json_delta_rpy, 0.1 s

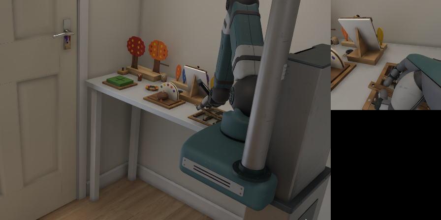R 479 -390 55, 68 2 -74, 2 -100 0, 3, tips 18 33 107, 18 58 108, 7 45 64. Base. Camera -390 907 681, 58 -71 -39, -75 -66 9

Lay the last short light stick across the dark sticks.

{"arm": {"position": {"x": 0.0, "y": 0.0, "z": -6.2}, "rotation": {"roll": 1.1, "pitch": 2.1, "yaw": 0.7}, "grip": 0.00}}
